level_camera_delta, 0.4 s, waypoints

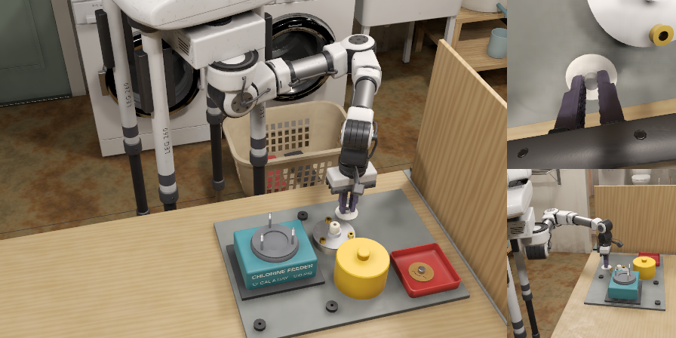R 229 1078 1126, -1 100 -1, -97 -1 -25, 14. Base. Camera 1110, 0 65 76, 100 0 0

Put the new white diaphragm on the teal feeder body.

R483419484500500500486 B500500500
